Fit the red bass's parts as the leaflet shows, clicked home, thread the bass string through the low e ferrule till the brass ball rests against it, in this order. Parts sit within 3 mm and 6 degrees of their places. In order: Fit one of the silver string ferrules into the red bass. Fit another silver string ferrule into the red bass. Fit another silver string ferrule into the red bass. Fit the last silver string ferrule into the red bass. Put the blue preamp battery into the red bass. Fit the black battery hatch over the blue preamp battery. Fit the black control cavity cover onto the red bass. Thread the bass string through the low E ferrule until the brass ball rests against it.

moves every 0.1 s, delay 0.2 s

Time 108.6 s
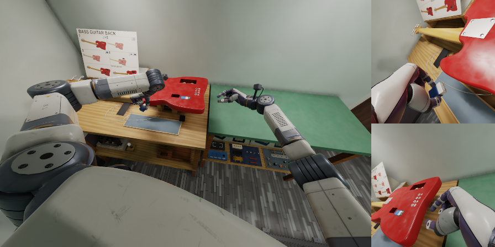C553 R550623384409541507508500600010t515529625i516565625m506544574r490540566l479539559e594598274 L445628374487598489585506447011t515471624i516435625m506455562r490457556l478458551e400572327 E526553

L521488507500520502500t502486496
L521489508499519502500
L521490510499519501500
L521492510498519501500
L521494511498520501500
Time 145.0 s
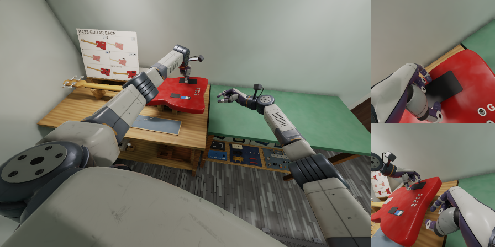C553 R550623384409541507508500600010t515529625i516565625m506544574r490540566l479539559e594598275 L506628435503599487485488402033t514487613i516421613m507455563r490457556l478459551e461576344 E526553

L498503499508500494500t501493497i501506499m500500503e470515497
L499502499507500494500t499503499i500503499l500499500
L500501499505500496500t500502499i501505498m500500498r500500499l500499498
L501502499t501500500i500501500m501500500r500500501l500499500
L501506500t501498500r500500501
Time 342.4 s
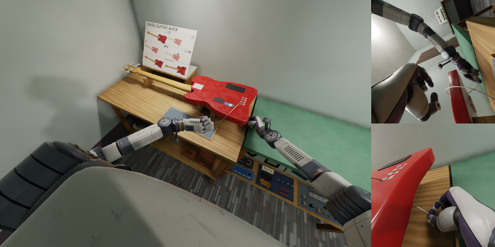C553 R594659370436556552563499578000t517543622i517552623m507545563r490543556l478542551e616599252 L532628349577508563437526573005t517468606i518439608m507456574r490460566l478461559e411623293 E526553

R522501482497500497500
R515501488498500498500t499506498i501494499m500500502r500499502l500499501
R505500496t498494501i499505501m500499507r500498505l501498505
R496498502502499503500t498487502i498511502m500499506r500496507l501497506
R493496505504500506500t498486502i498512502m499499508r500498507l501498506
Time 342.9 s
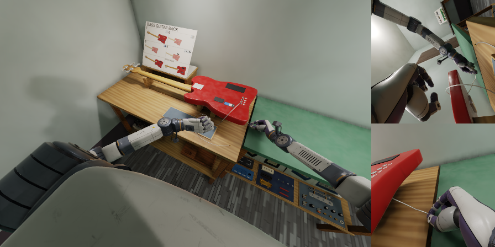C553 R602660363438561549562500578000t517541622i517553624m507544566r490542558l478541552e622593248 L532628349577508563437526573005t517468606i518439608m507456574r490460566l478461559e411623293 E526553

R491494507507500509500t499491501e479539487
R489489510509500511500i499503501r500501503e473540491
R487489510510500513500m500500502r500500502l500500502e466542494
R487489510511500514500m500500501e464537498
R487489511512501514500
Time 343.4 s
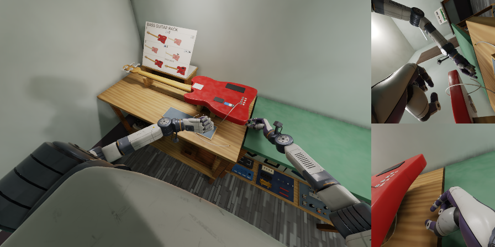C553 R597655367430545555562501579011t515529624i515565626m506543574r490540566l479539559e611611243 L532628349577508563437526573005t517468606i518439608m507456574r490460566l478461559e411623293 E526553

R487489511512501514500
R486489511511501514500
R487490510510500513500
R489491509509500511500
R492493507507500508500
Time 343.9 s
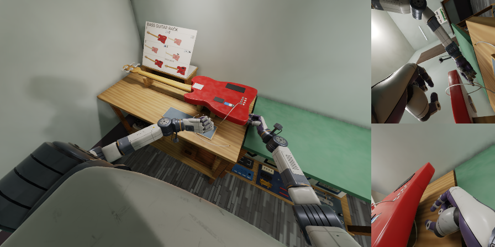C553 R591649373423517561562500578011t515528624i515565626m506543574r490540566l479539560e594622247 L532628349577508563437526573005t517468606i518439608m507456574r490460566l478461559e411623293 E526553

R495496504504500505500
hold
hold
hold
hold
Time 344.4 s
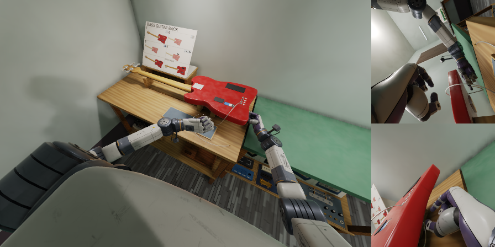C553 R588647375422506562562500578011t515528624i515565626m506543574r490540566l479539560e589623250 L532628349577508563437526573005t517468606i518439608m507456574r490460566l478461559e411623293 E526553

hold
hold
hold
hold
hold
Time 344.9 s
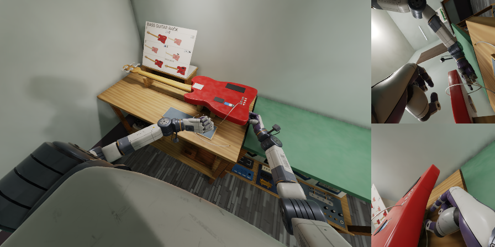C553 R588647375422507562562500578011t515528624i515565626m506543574r490540566l479539560e589623250 L532628349577508563437526573005t517468606i518439608m507456574r490460566l478461559e411623293 E526553

hold
hold
hold
R492499503
R485499507t500504500i501494499
